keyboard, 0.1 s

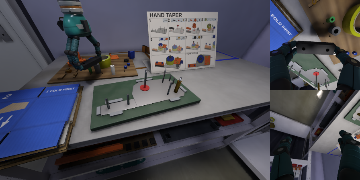R 331 -21 6, 26 94 22, -66 0 75, 126, tips 0 -75 146, 12 74 147, -12 74 147. L -189 145 364, 1 100 0, 39 0 92, 98, tips 0 60 146, 12 -55 146, -12 -56 147. Base. Head 28 40. Camera 254, 0 64 77, 100 0 0

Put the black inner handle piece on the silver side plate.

L> d16 s21 e6 x15
